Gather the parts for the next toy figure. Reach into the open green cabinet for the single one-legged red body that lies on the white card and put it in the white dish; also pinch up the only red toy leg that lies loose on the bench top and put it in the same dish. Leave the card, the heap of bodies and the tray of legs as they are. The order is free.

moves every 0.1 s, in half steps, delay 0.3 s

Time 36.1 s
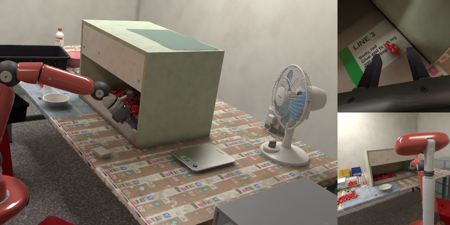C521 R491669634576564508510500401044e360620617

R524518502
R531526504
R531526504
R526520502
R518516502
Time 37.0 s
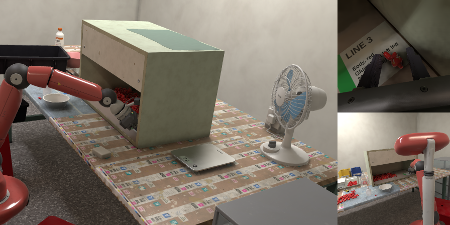C521 R499676636576564508510500401044e369622621

hold
hold
hold
hold
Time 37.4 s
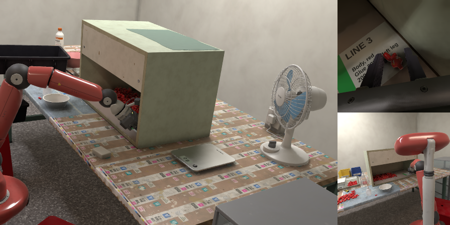C521 R499676636576564508510500401030e369623621

hold
R497498499500500500492
R486484496
R477468495
R475460494
R480470496
R489484498
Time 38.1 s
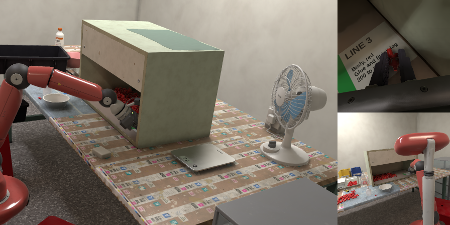C521 R499675636576564508510500401018e368622620

R496494499
hold
hold
hold
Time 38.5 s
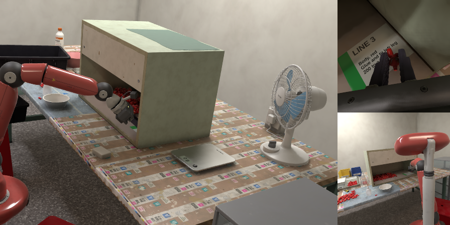C521 R494669635576564508510500401018e364621619

hold
R499496496
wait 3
R480496511501500502506
R460496524
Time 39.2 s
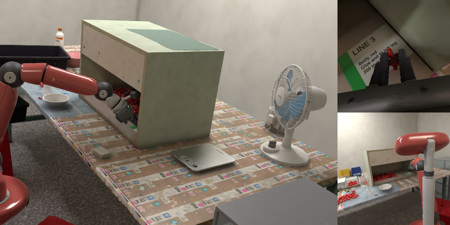C521 R494669635576564508510500401018e364621619

R437492538501502504500
R423492547500504506500
R413492555499506509500
R409492556499506511500
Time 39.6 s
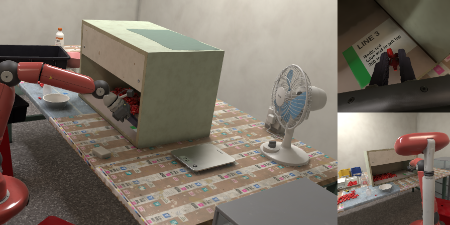C521 R489668638576565508510500401018e361620618

R407492557500506513500
R407492557502508512500
R405494557500508513500
R405492557500508513500
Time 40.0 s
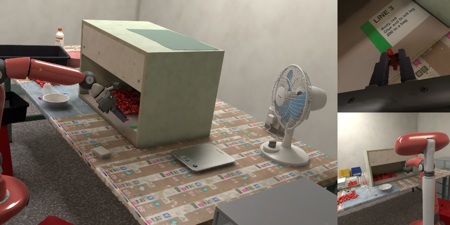C521 R471666650572570505506501400018e350618614

R407494557501508515500
R407494555501508515500
R407492557501508515500
R407492557501508515500
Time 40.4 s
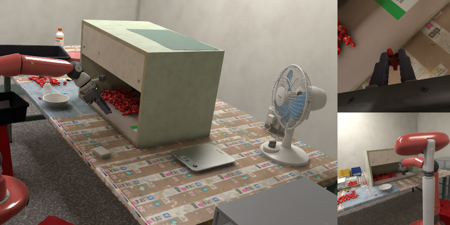C521 R451665662566575501500501400018e343617610

R407492557501508515500
R407492557500506513500
R407492557502506512500
R407494557502506512500
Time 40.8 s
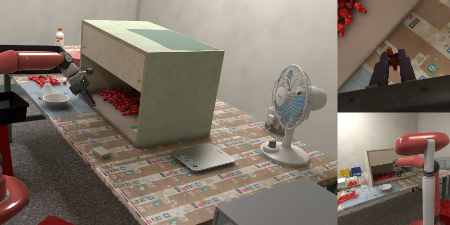C521 R431664674558582497494501400018e341617609

R407494557499506511500
R407496557499506511500
R407506557501506508500
R411516555500504506500
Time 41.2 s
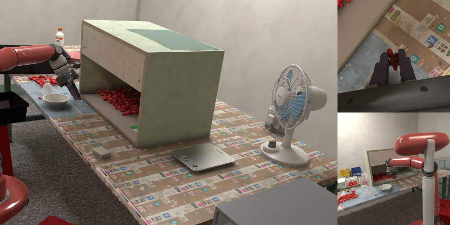C521 R412662687550586495490501401018e341617612

R418534551501502504500
R430552543
R454560526501500502500
R477556514
